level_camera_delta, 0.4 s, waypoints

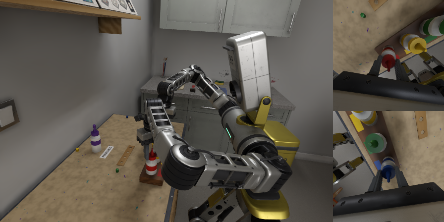R 10 476 859, 0 100 0, -95 0 32, 34. L -30 475 636, 0 100 0, 84 0 55, 35. Base. Camera 1481, 2 40 91, 100 -6 0

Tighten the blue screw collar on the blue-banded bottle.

R499502500500500500517 L500502499500499500516 B501500500
